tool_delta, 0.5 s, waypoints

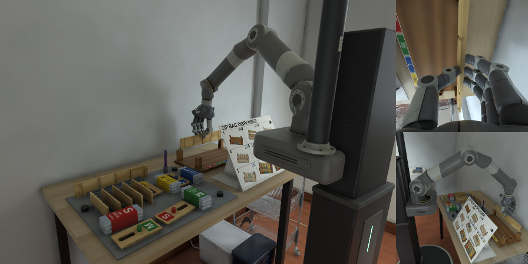R 30 348 1401, -11 99 12, -67 -17 72, 4, tips 0 -15 175, 30 12 178, 0 13 178, -30 13 178. Base. Camera 493, 0 24 97, 100 -2 0

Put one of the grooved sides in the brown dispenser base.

R499498511500500500496t500521490i500489496m500489496r500489496
